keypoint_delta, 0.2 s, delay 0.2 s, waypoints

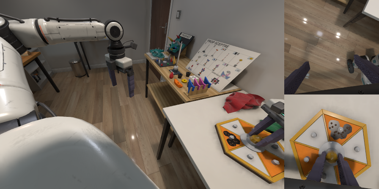R 477 411 205, 0 100 0, 7 0 100, 33. L -102 317 425, 0 100 0, 74 0 -67, 128. Base. Camera 468, 0 64 77, 100 0 0

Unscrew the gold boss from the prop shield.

R500500500517500538482500461 L499500500 B500500500
